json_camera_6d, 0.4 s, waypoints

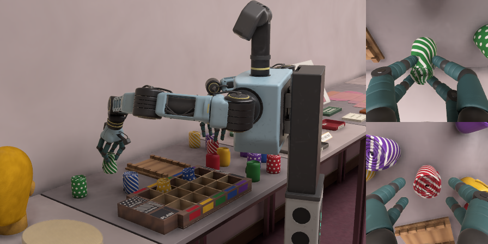R 132 60 2190, 1 97 26, 56 21 -80, 66, tips 19 -41 131, 19 41 131, -19 41 131, -19 -41 131. L -284 129 1892, -24 85 47, -68 20 -70, 21, tips 19 15 131, 19 -22 132, -19 -28 132, -19 6 132. Base. Camera 1536, -2 -97 -25
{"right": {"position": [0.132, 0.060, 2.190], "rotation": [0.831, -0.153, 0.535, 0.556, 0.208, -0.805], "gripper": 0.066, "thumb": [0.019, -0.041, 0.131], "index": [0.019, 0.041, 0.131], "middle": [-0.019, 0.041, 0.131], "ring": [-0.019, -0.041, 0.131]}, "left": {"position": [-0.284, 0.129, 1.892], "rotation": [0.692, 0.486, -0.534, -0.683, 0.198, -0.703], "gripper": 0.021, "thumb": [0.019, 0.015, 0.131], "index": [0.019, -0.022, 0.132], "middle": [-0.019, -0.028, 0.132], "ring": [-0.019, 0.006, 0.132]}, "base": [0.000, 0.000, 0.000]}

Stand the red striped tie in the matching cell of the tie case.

{"right": {"position": [0.133, 0.090, 2.197], "rotation": [0.831, -0.153, 0.535, 0.556, 0.208, -0.805], "gripper": 0.052, "thumb": [0.019, -0.033, 0.131], "index": [0.019, 0.034, 0.131], "middle": [-0.019, 0.033, 0.131], "ring": [-0.019, -0.033, 0.131]}, "left": {"position": [-0.235, 0.091, 1.857], "rotation": [0.514, 0.526, -0.678, -0.841, 0.152, -0.520], "gripper": 0.006, "thumb": [0.019, 0.013, 0.130], "index": [0.019, -0.015, 0.130], "middle": [-0.019, -0.022, 0.131], "ring": [-0.019, -0.002, 0.129]}, "base": [0.000, 0.000, 0.000]}
